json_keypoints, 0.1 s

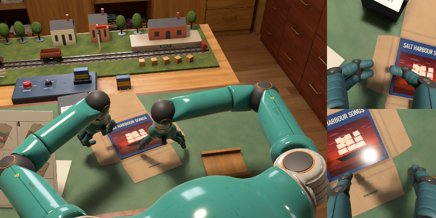R 521 -74 44, 33 -11 -94, -25 -97 2, 126, tips 0 -75 146, 12 74 147, -12 74 147. L 620 129 58, 35 4 -94, 28 -96 6, 31, tips 0 24 130, 12 -24 131, -12 -23 131. Base. Camera -270 212 920, 72 -26 -65, -35 -94 0
{"right": {"points": [481.9, -61.6, 156.4, 539.0, -3.5, 42.0, 503.2, -145.1, 45.5], "thumb": [0.0, -75.2, 145.8], "index": [11.5, 73.8, 146.8], "middle": [-11.5, 74.1, 146.5]}, "left": {"points": [577.5, 123.9, 170.1, 626.6, 104.3, 59.5, 612.6, 152.9, 56.2], "thumb": [0.0, 24.3, 129.8], "index": [11.5, -23.6, 130.9], "middle": [-11.5, -23.3, 130.6]}, "base": [0.0, 0.0, 0.000]}

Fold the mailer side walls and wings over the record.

{"right": {"points": [468.7, -44.7, 156.6, 511.9, 24.8, 42.4, 506.3, -121.1, 44.9], "thumb": [0.0, -75.1, 145.8], "index": [11.5, 73.7, 146.9], "middle": [-11.5, 73.7, 146.2]}, "left": {"points": [577.5, 123.7, 169.8, 626.6, 103.9, 59.1, 612.4, 153.0, 55.8], "thumb": [0.0, 24.7, 130.0], "index": [11.5, -23.6, 131.2], "middle": [-11.5, -23.5, 131.4]}}
